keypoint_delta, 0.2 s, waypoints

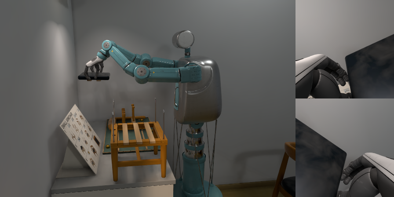R -369 202 1766, -2 100 -6, -100 -2 8, 23, tips 12 30 124, 21 68 125, 7 68 125. L -356 203 1545, -6 98 20, 93 -2 37, 24, tips 10 -30 123, 21 -70 126, 6 -68 125. Base. Camera 1387, 0 22 98, 100 1 0

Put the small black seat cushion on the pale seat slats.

R502498492504500497495500496t503497501i502500500m500499500 L501498508505500503496500502t505505501i502502500m500500500 B499502500
